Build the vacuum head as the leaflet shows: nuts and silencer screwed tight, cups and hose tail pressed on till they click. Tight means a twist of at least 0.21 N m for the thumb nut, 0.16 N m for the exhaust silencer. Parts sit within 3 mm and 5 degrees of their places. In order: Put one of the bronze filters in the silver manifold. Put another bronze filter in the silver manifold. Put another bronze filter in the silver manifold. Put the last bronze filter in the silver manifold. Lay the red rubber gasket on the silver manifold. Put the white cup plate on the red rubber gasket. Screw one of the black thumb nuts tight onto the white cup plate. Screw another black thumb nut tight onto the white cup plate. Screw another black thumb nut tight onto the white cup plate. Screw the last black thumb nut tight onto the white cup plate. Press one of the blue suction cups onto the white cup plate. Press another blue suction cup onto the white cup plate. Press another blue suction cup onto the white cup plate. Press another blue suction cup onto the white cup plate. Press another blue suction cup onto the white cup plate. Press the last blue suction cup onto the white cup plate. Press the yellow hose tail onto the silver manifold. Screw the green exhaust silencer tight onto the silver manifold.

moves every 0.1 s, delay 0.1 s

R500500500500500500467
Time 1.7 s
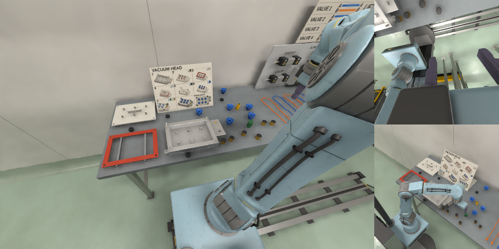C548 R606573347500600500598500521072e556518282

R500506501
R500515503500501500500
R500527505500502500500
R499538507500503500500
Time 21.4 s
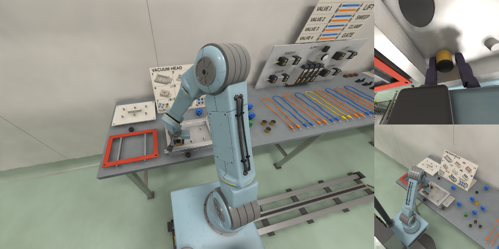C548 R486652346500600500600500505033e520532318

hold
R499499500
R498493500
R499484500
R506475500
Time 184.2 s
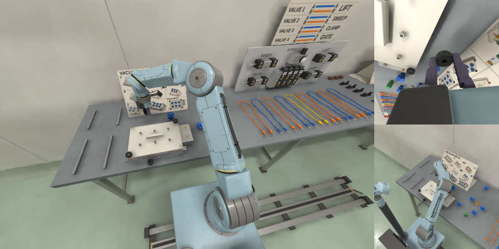C548 R443624376500600500414500551028e513551340

R466500478500471500500
R467502478500472500500
R473505482500476500500e482512502
R479510486500480500500
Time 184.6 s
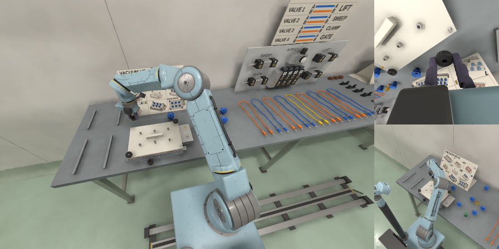C548 R430625366500600500401500511028e504556339

R487513492500487501500
R494513496500494501500
R498510499
R499506499
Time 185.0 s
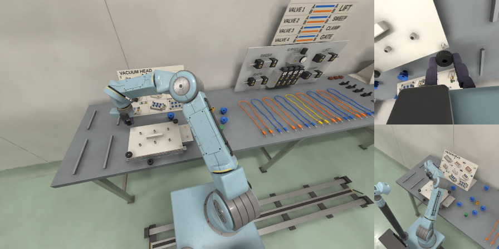C548 R426630364500600500400500499028e501559340

R500502499
R500502500
hold
hold
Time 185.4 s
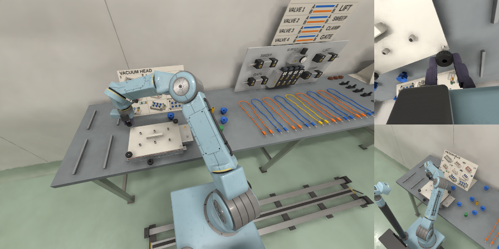C548 R426631364499600500400499499028e501559341

hold
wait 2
R500505502
R500510504
R500511503
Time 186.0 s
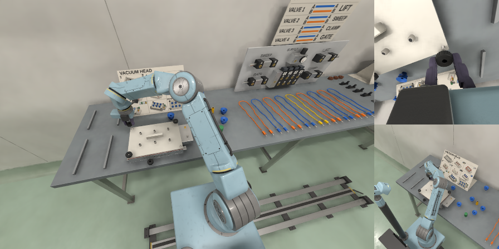C548 R426632364499600500400499499028e501560341

R500509501
R500508500
R500507500
R500506499
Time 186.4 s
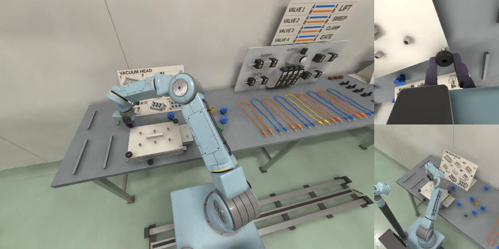C548 R426636365499600500400499499028e500562342

R500505500
R500505501
R500504500
hold
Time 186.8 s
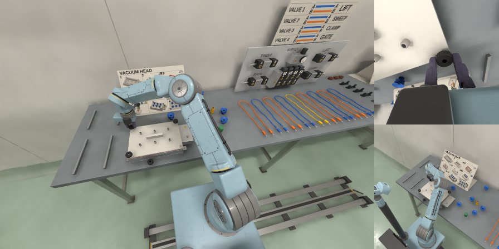C548 R426639365499600500400499499029e500563343

hold
R500501499500511499500
R500501497500524499500
R499502495500537499500e490488485
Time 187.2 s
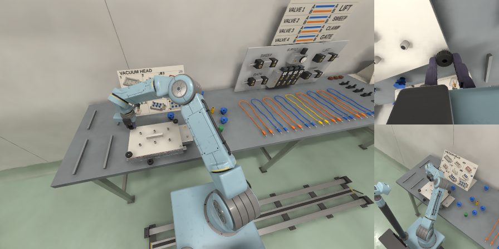C548 R425639364500600500401500511028e499562342

R499502495500546499500e486484479
R497502495500550499500e487488482
R496502495500551499500e489494487
R495502496499551499500e490496489
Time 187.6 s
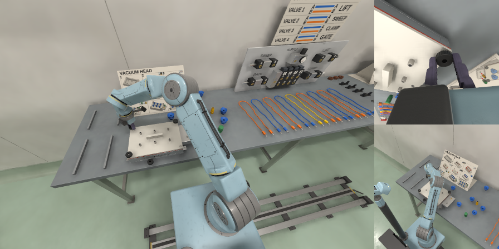C548 R424639362500600500430499571028e494557335

R495502497499552499500e489497489
R494502498499553499500
R494502499499554499500
R494502500499553500500
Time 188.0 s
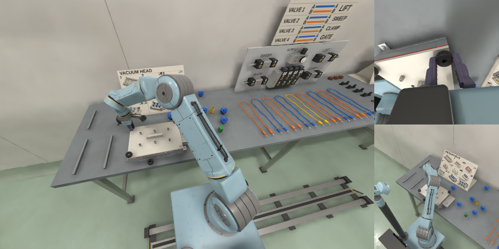C548 R422639361500600501503499600028e489555329

R494502501499552500500
R495502503499553500500
R495502504499554500500
R496502504499553500500
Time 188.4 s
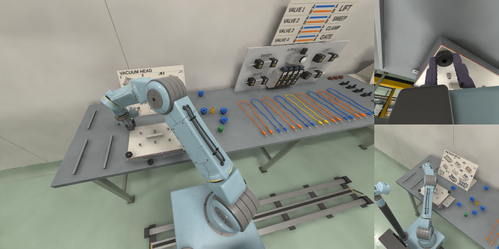C548 R420639362500600501574499568028e484555325

R497502505499553500500
R498502505499552500500
R500502506499554501500
R501502506499554501500e494502496
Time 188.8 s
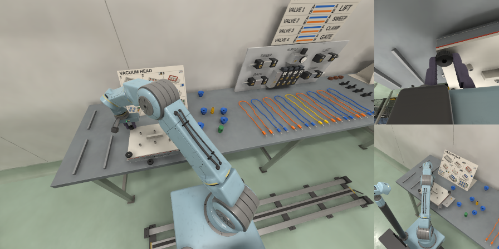C548 R418639364500600501600500494028e479556321

R502502505499553501500e495502496
R503502505499553501500
R504502504499553500500
R505502503500553500500
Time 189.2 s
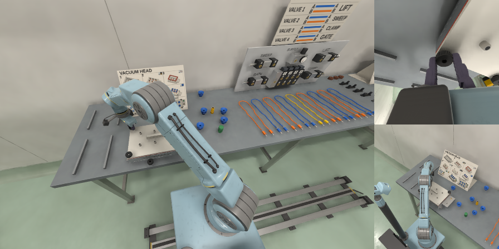C548 R419639367500600500565500424028e477557318

R505502502500553500500
R506502500499553500500
R506502499500552500500
R505502498500544500500
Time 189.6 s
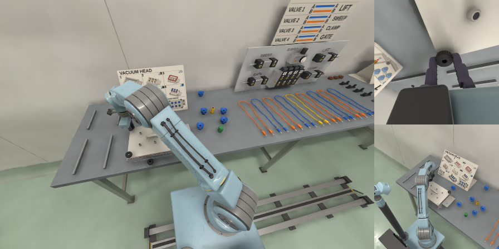C548 R422639368500600500500500400028e474556314

R503502498499533500500
R502502498500520500500
R500502499500507500500
hold
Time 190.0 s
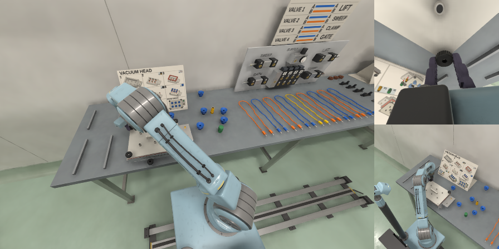C548 R424639368500600501450500413028e472556310

hold
R499502499500500500514
R499502499500500500510
hold
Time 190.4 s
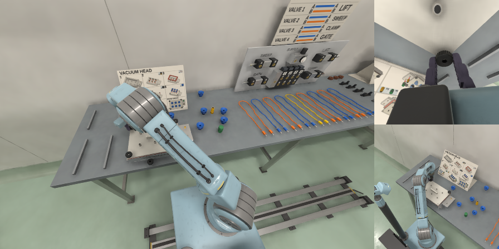C548 R424639368500600501449501414035e472556310

hold
R499501499499497500500
R499500502499489500500
R498500503500478500500
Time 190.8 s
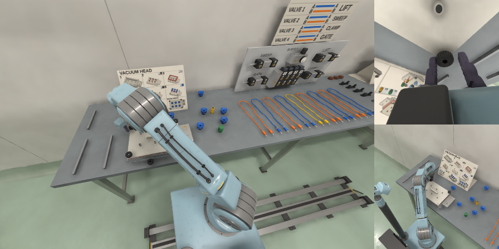C548 R423639368500600500456500410039e472556311

R496500503500463500500
R493499501500451500500
R492500499500448500500
R492500497500447501500
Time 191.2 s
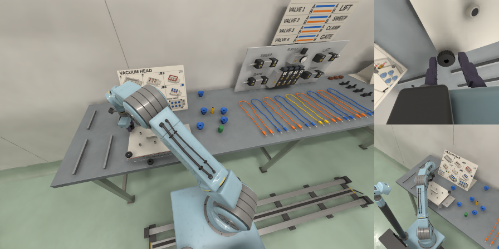C548 R421639369500600500521500402039e475557315

R492500497500448501500
R494499495500448500500e508501512
R495500493500448500500
R496500493500448500500
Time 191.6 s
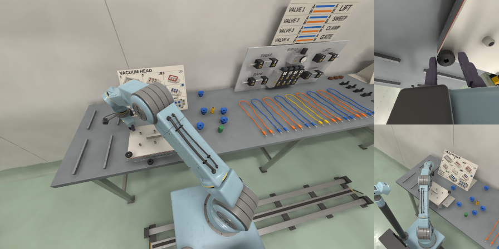C548 R418639366500600500585500447039e478558320

R498500492501447500500
R500500492501448500500
R501500492500447500500
R503500492500447500500
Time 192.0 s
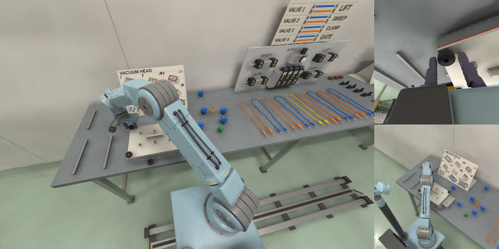C548 R417639363500600500597500525039e481557323

R505500493500448500500
R506499494500447500500
R506501495500448500500
R507500496500447500500
